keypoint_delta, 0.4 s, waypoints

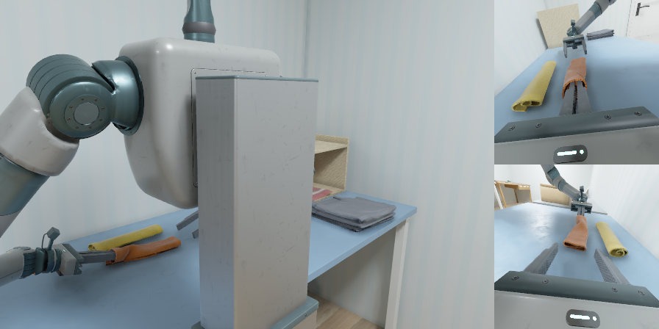R -217 523 1212, -68 27 -68, -71 0 71, 92. L -423 529 1019, 69 26 68, 70 2 -71, 5. Base. Camera 563, 0 22 98, 100 -1 0

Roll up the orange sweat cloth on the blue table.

R500500500 L487502513513490487521504479 B500500500
